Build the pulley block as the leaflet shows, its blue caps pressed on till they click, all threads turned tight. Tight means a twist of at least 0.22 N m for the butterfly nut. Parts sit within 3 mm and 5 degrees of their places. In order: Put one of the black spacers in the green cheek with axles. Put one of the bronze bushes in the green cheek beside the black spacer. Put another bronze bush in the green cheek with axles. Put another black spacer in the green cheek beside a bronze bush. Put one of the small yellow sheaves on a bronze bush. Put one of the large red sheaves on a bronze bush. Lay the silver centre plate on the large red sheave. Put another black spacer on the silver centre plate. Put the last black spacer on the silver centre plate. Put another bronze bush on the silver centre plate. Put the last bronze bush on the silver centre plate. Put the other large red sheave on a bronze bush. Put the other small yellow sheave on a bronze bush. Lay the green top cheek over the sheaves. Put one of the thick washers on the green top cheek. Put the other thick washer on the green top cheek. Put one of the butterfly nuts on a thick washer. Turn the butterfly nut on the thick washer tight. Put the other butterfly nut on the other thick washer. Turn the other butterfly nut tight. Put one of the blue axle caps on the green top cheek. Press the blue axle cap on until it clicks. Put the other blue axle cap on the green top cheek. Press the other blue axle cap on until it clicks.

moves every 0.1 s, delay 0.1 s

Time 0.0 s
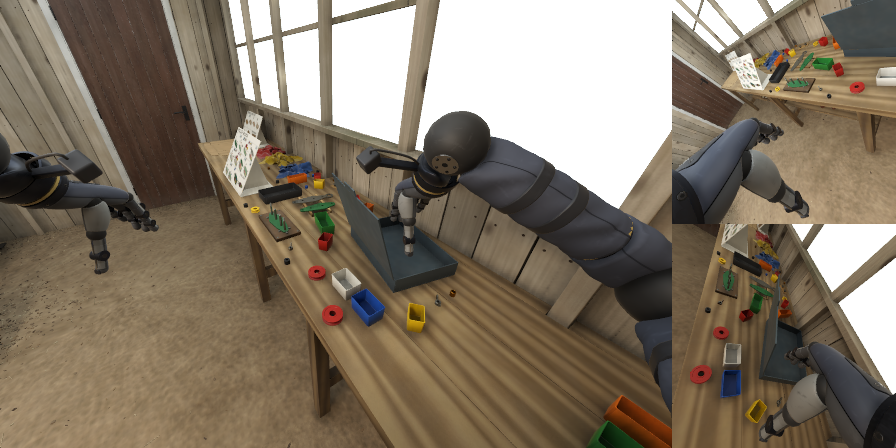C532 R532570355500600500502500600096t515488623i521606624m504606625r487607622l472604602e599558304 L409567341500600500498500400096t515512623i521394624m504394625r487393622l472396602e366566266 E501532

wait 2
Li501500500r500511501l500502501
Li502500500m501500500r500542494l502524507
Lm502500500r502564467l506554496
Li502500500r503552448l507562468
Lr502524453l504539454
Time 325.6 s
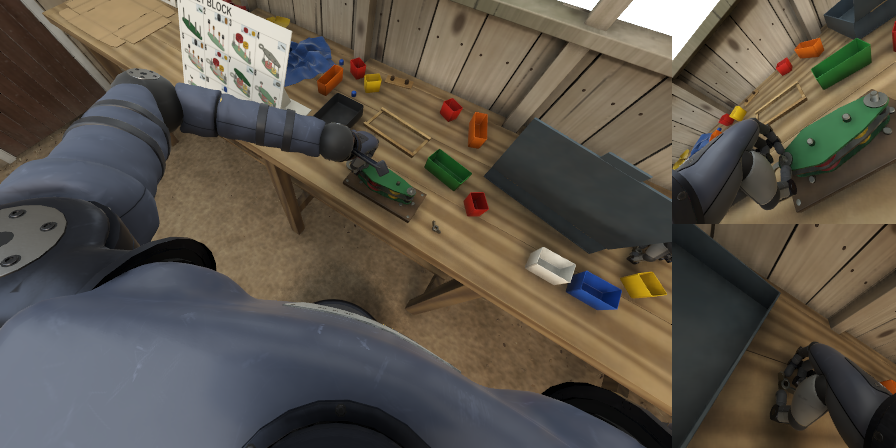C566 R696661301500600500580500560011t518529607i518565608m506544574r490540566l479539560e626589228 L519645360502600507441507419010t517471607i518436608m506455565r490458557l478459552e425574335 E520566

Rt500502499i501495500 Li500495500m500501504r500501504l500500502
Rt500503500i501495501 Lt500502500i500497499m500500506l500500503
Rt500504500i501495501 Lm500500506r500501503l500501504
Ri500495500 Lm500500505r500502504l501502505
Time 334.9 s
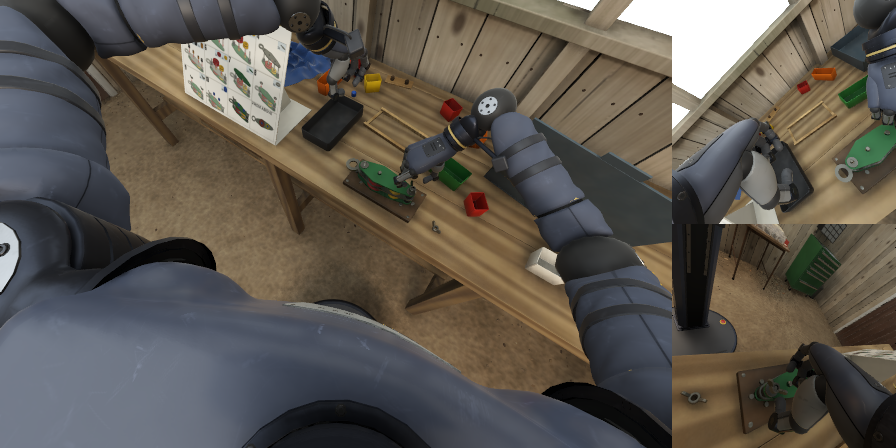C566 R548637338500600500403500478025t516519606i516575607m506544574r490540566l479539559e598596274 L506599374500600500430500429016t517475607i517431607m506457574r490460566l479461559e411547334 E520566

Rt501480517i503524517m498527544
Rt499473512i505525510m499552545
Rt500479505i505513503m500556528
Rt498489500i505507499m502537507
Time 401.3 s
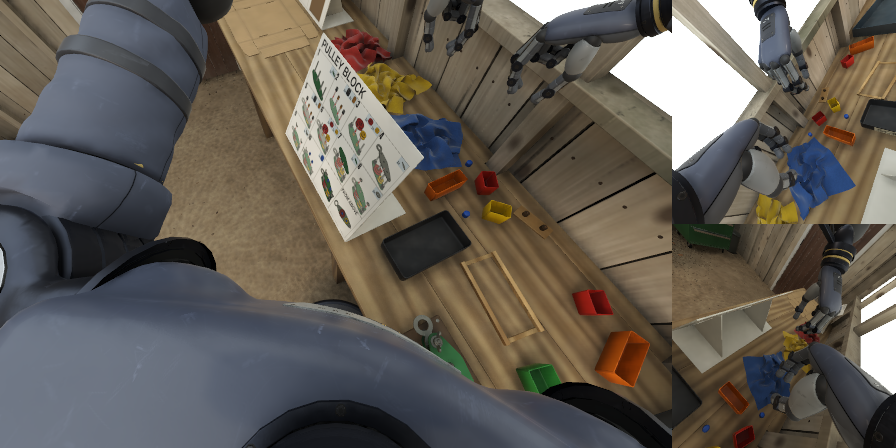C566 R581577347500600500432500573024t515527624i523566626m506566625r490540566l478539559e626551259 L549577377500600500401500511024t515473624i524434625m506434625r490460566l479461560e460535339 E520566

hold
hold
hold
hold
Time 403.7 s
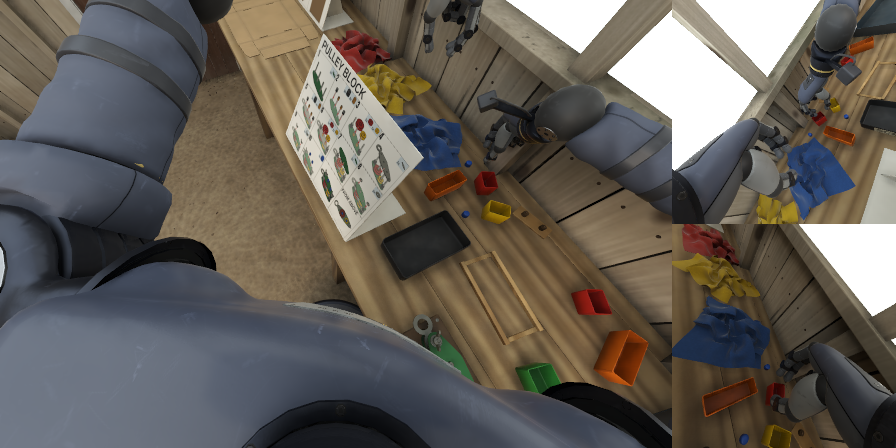C566 R588619349500600500545500589028t515525624i523568626m506568625r490540566l478539559e625566260 L549577377500600500401500511024t515473624i524434625m506434625r490460566l479461560e460535340 E520566

R511524517500519499500
R511524519500519499500
R511522521500518500500
R512521523500518500500
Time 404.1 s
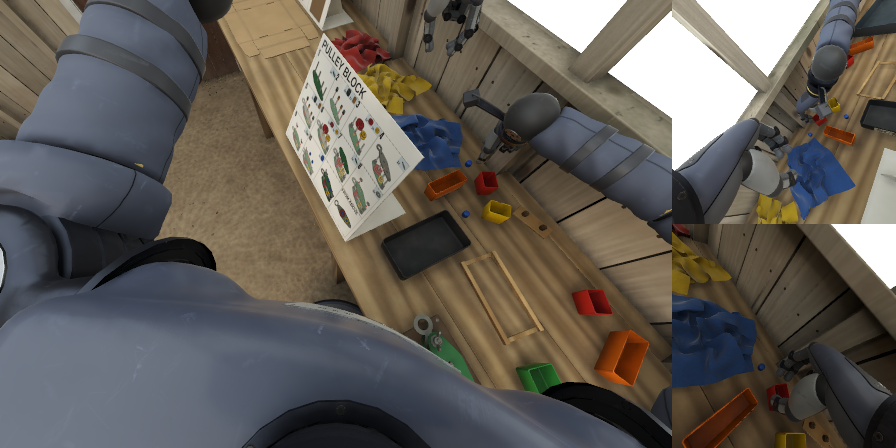C566 R593628356500600500565500576028t515525624i523568626m506568625r490540566l478539559e620570267 L550577377500600500401500511024t515473624i524434625m506434625r490460566l479461560e460535340 E520566

R512521524500518499500
R512522524500518499500
R512524523501518500500
R511526521501516500500
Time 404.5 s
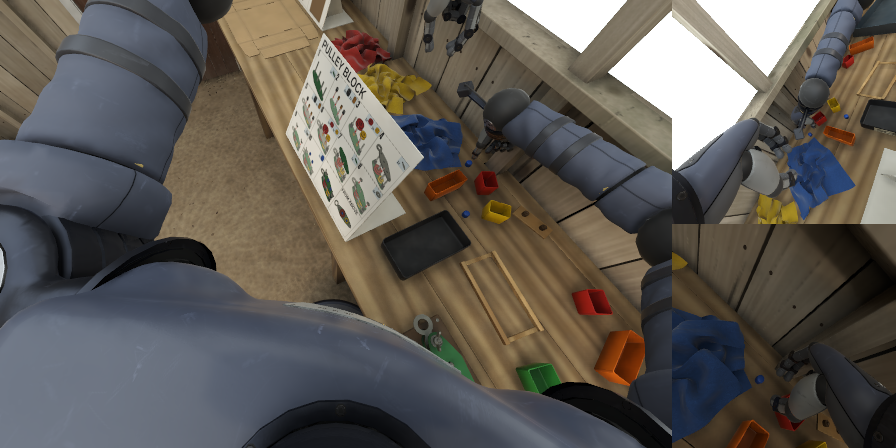C566 R598638366500600499583501556028t515525624i523568626m506568625r490540566l478539559e610575277 L550577377500600500401500511024t515473624i524434625m506434625r490460566l479461560e460535340 E520566

R507526514500511500500e475508517
R503523507500505499500
R502513503501502499500
hold
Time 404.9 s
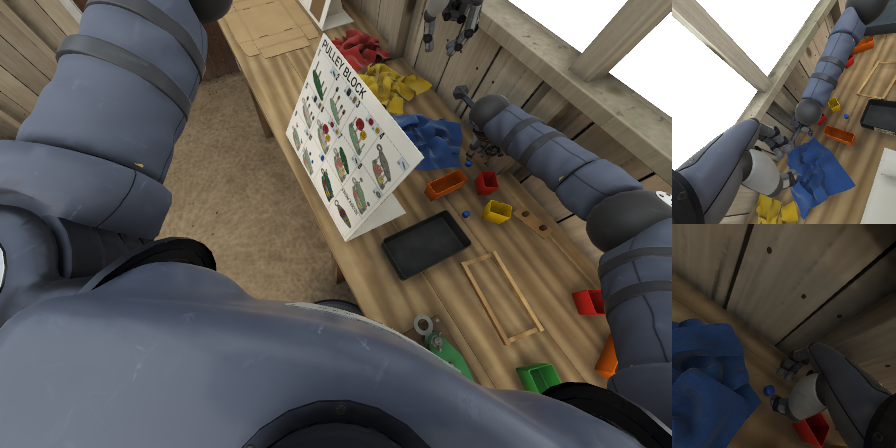C566 R601648371500600499590500544028t515525624i523568626m506568625r490540566l478539559e599579284 L550577377500600500401500511024t515473624i524434625m506434625r490460566l479461560e460535340 E520566

hold
hold
hold
R499508500
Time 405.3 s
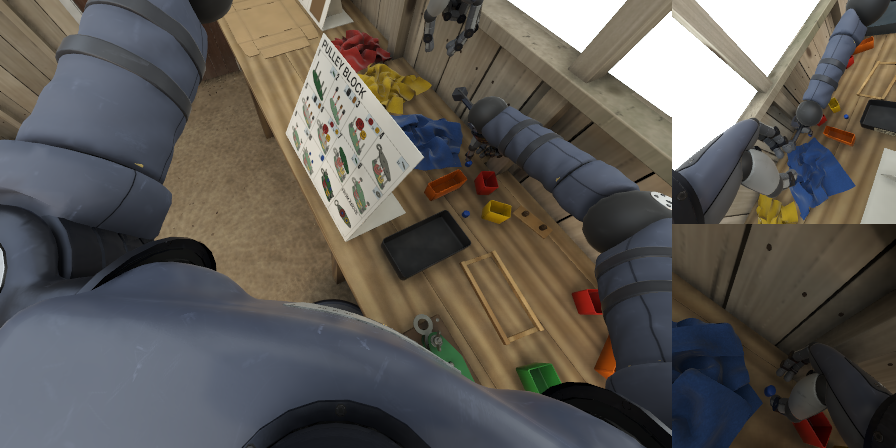C566 R601648371500600500590500543028t515525624i523568626m506568625r490540566l478539559e599580284 L550577377500600500401500511024t515473624i524434625m506434625r490460566l479461560e460535340 E520566

R498515500
R498518499
R499516500
R500510500
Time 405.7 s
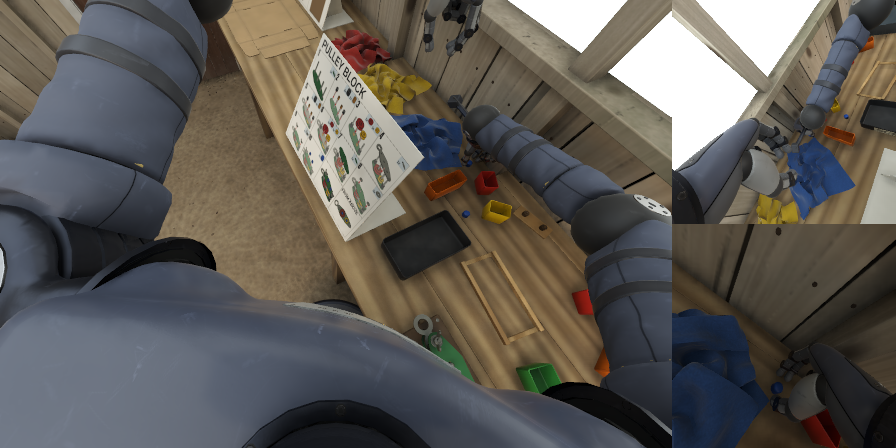C566 R600654371500600500590500543028t515525624i523568626m506568625r490540566l478539559e597582285 L550577377500600500401500511024t515473624i524434625m506434625r490460566l479461560e460535340 E520566

hold
R500500499
R500500499
hold
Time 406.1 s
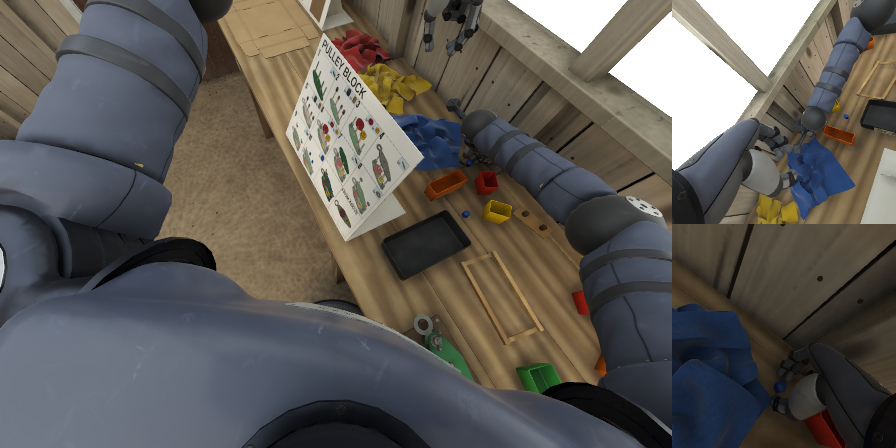C566 R600656371500600500590500543028t515525624i523568626m506568625r490540566l478539559e595584285 L550577377500600500401500511024t515473624i524434625m506434625r490460566l479461560e460535340 E520566

hold
Rt500506500i500494500m500495500
hold
Ri500494500m500495500
Rt500505500i500494500m500495500
Rt500504500i500494500m500495500
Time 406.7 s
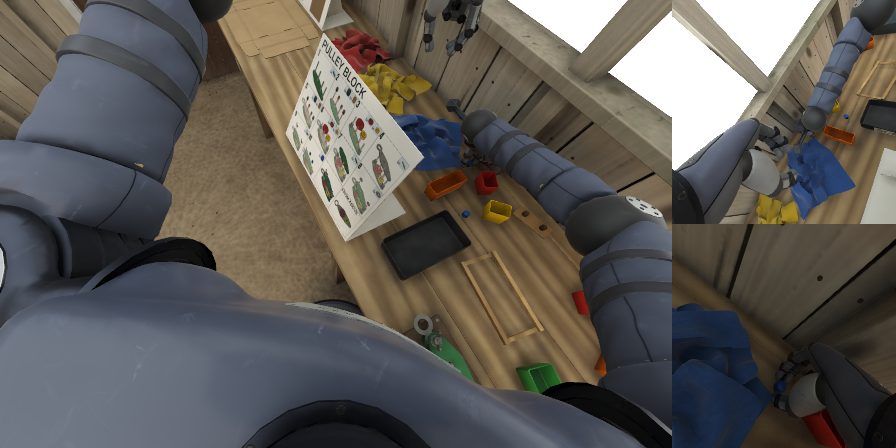C566 R600656371500600500590500543017t515531624i523563626m506563625r490540566l478539559e595584285 L550577377500600500401500511024t515473624i524434625m506434625r490460566l479461560e460535340 E520566

Rt500505500i500493500m500495500
Rt500502499i500497499m500499499
Rt500509497i499495498m500496498r500500499
Rt501515495i499492497m499493497r500500497l501500497
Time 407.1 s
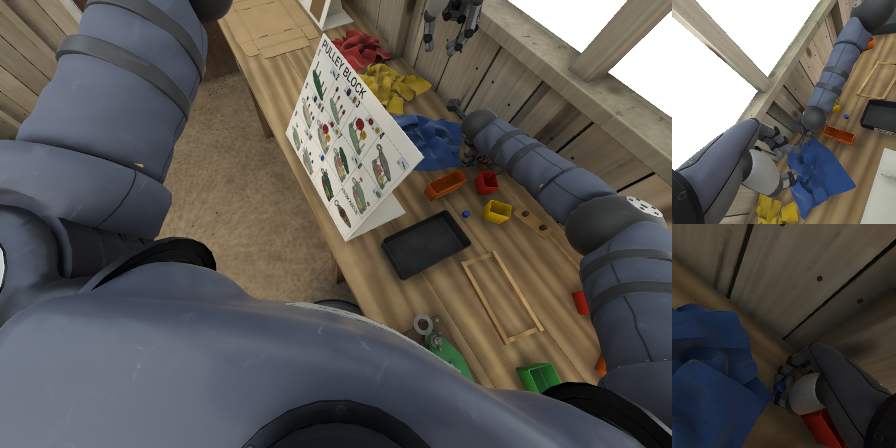C566 R600656371500600500590500543012t515532625i524558626m506560626r490540566l478539559e595584285 L550577377500600500401500511024t515473624i524434625m506434625r490460566l479461560e460535340 E520566

Rt502518495i498491497m499491497
R500494500r500500497
R500484500r500500497l501500498
R497475496500498500500l501501498
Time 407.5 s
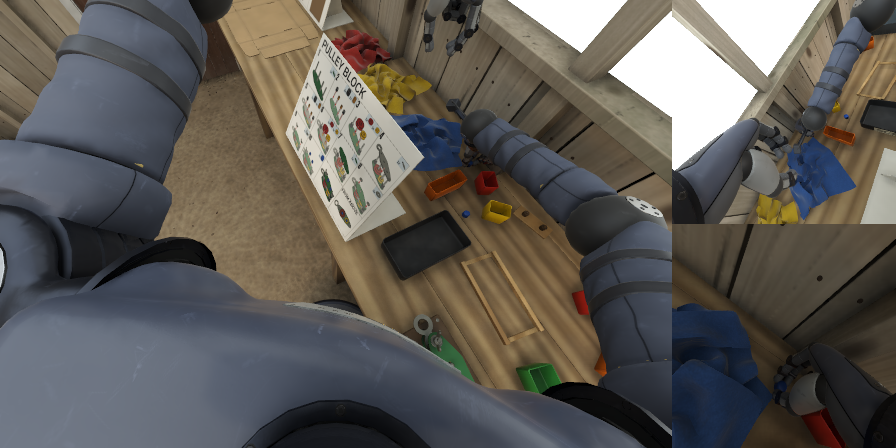C566 R600655371500600500590500543009t515534625i524556626m506559625r490540563l479539557e596583285 L549577377500600500401500511024t515473624i524434625m506434625r490460566l479461560e460535340 E520566

R491471488500494500500r500500497l500500498e524486489
R485469479500490500500r500500497l500500498
R480469472499486500500
R477469468499484501500r500501497l500501498
